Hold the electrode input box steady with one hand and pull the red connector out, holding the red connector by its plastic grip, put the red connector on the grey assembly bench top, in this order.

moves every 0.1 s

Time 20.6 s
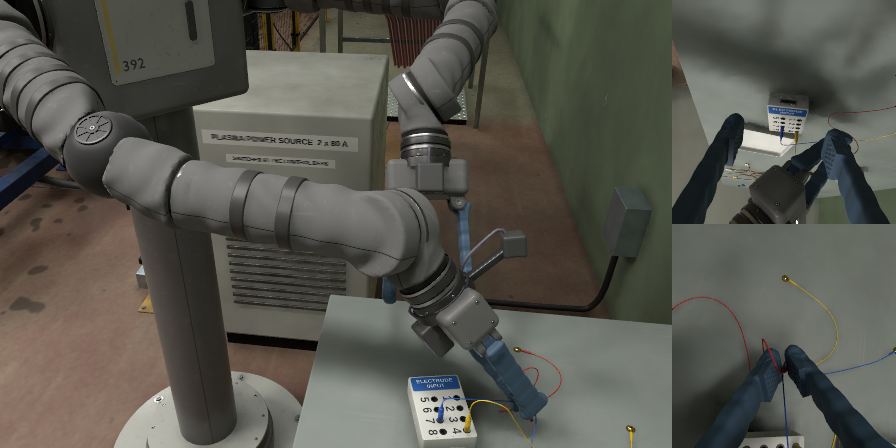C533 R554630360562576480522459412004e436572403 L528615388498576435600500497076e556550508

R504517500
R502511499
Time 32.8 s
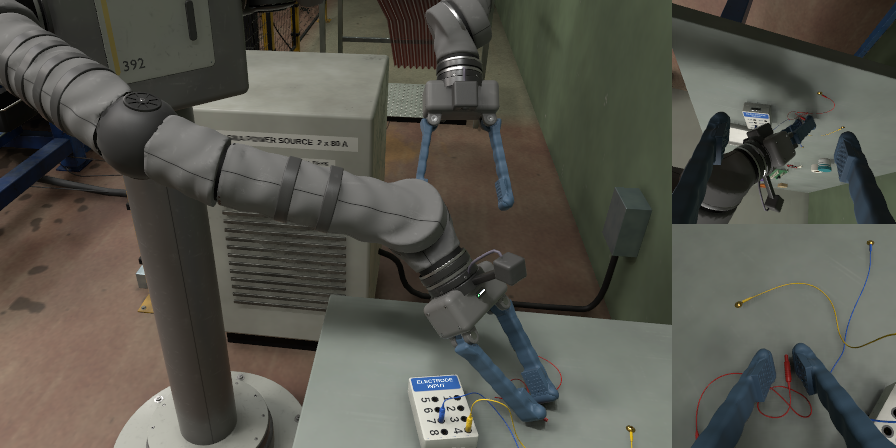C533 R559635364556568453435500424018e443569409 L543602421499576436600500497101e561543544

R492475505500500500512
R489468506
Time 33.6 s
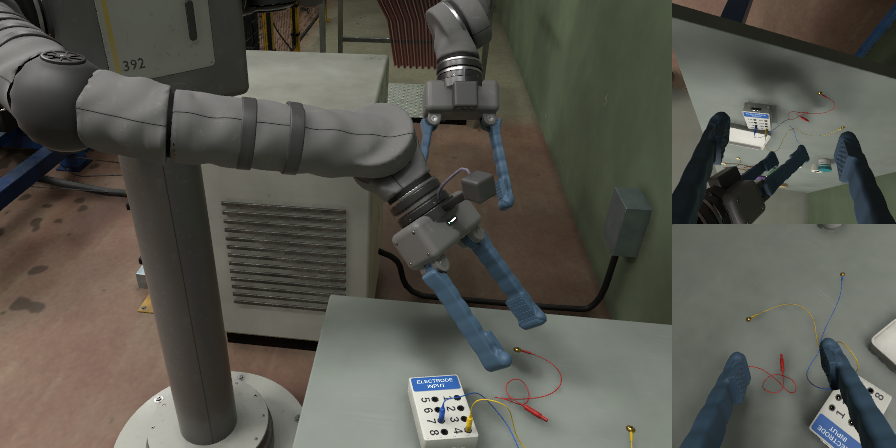C533 R549612368556567452435500424070e431552393 L543602421498576436600500497101e561543544

R490481503
R495490501
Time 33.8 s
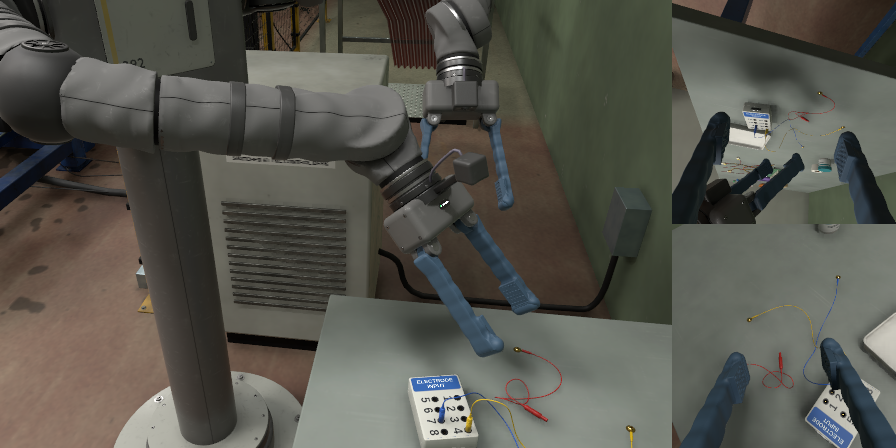C533 R547608368556568453435500424070e429549391 L543602421498576436600500497101e561543544

R498495500
hold
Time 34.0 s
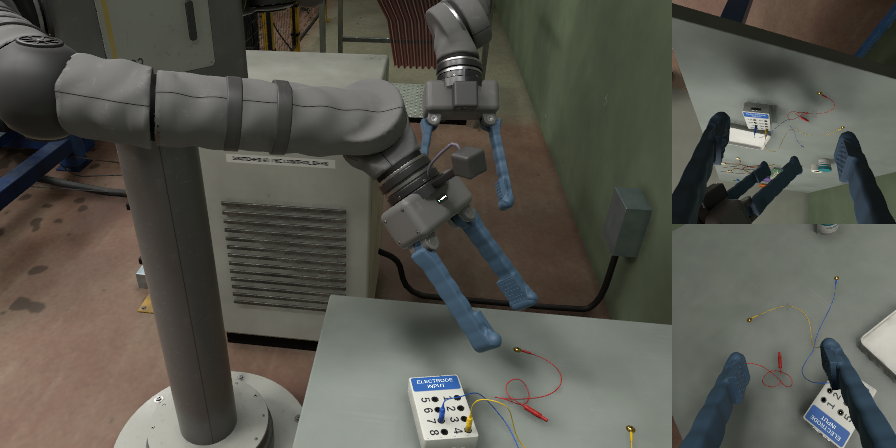C533 R547607368556568453435500424070e428549391 L543602421499576436600500497101e561543544

hold
hold
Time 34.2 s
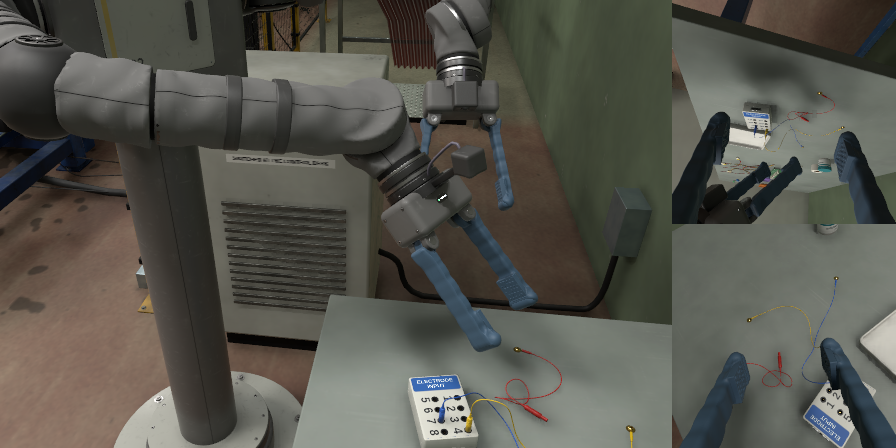C533 R547607368556568453435500424070e428549391 L543602421499576436600500497101e561543544

hold
hold
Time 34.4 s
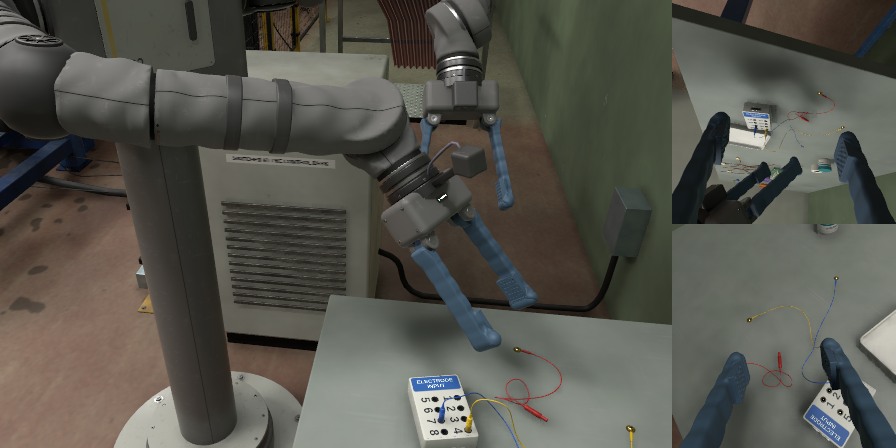C533 R547607368556568453435500424070e428549391 L543602421499576436600500497101e561543544

hold
hold
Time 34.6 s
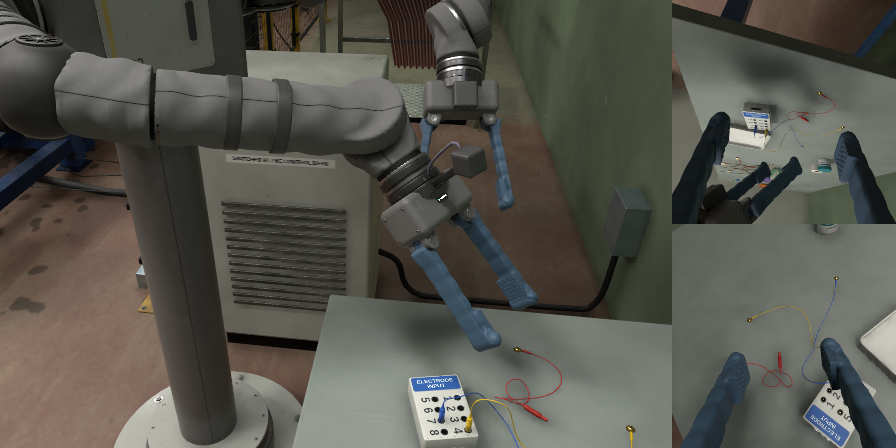C533 R547607368556568453435500424070e428549391 L543602421499576436600500497101e561543544

hold
hold
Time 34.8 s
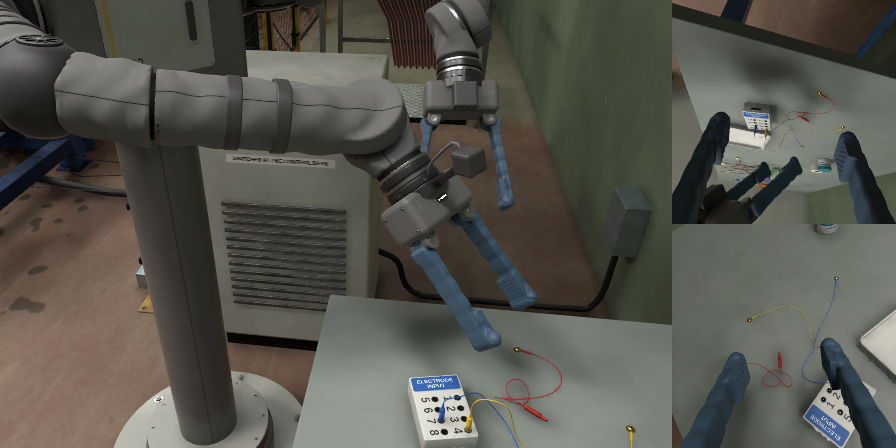C533 R547607368556568453435500424070e428549391 L543602421499576436600500497101e561543544

done
